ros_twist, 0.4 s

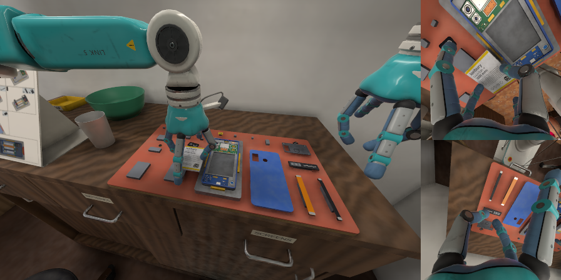R 402 -187 147, 1 1 -100, 40 92 1, 12, tips 0 -13 123, 96 0 109, 0 12 123, -96 0 109. L 388 118 67, 0 0 -100, 2 -100 0, 44, tips 0 29 123, 75 0 122, 0 -28 123, -76 0 121. Base. Camera 161 19 291, 78 18 -60, 22 -98 0

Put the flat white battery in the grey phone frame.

right_twist: {linear: {x: 0.000, y: 0.000, z: 0.000}, angular: {x: 0.00, y: 0.00, z: 0.00}}
right_gripper: {position: 0.012}
right_thumb: {thumb_x: 0.000, thumb_y: 0.000, thumb_z: 0.000}
right_index: {index_x: 0.000, index_y: 0.000, index_z: 0.000}
right_middle: {middle_x: 0.000, middle_y: 0.000, middle_z: 0.000}
right_ring: {ring_x: 0.000, ring_y: 0.000, ring_z: 0.000}
left_twist: {linear: {x: 0.040, y: -0.150, z: -0.023}, angular: {x: -0.01, y: 0.01, z: -0.02}}
left_gripper: {position: 0.029}
left_thumb: {thumb_x: 0.000, thumb_y: 0.000, thumb_z: 0.000}
left_index: {index_x: 0.000, index_y: 0.000, index_z: 0.000}
left_middle: {middle_x: 0.000, middle_y: 0.000, middle_z: 0.000}
left_ring: {ring_x: 0.000, ring_y: 0.000, ring_z: 0.000}
cmd_vel: {linear: {x: 0.000, y: 0.000}, angular: {z: 0.000}}
